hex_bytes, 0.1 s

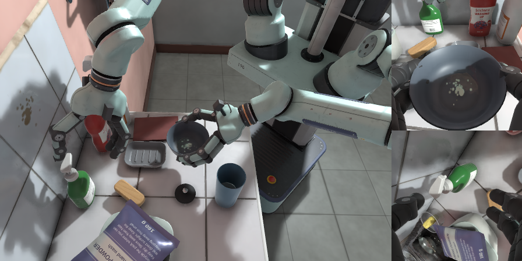R -240 534 345, -36 87 -35, 75 49 45, 100, tips 0 -62 176, 15 60 178, -15 60 178. L -17 619 435, -87 49 -11, -12 1 99, 102, tips 0 66 177, 15 -60 178, -15 -56 178. Camera 1523, 2 79 61, 100 -3 0

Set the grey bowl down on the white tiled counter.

80080080080080080057680080080080080080080080080077082F7F28107FA7F76E0800800800800800800800800800
